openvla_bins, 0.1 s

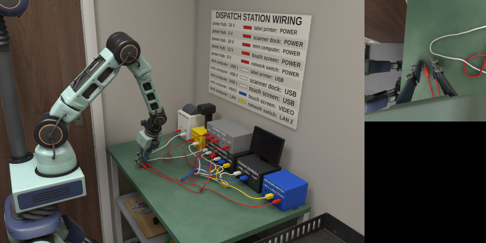R -189 184 1517, -31 75 59, 69 -24 68, 27. Base. Camera 730, 1 -94 -35

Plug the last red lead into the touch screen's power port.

133 130 123 128 128 128 50 128 128 128
